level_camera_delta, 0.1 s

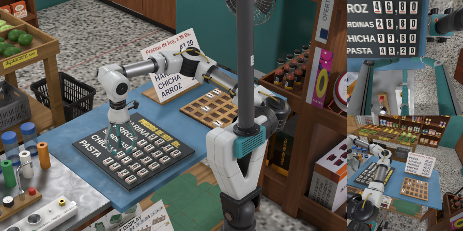R -193 1227 1535, 0 100 0, 22 0 -98, 38, tips 0 -26 200, 22 13 199, -22 12 199. Base. Camera 1383, 0 57 82, 100 -1 0

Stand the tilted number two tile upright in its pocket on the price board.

R500498500500500500499t500500500i500500500m499500500 B500500500
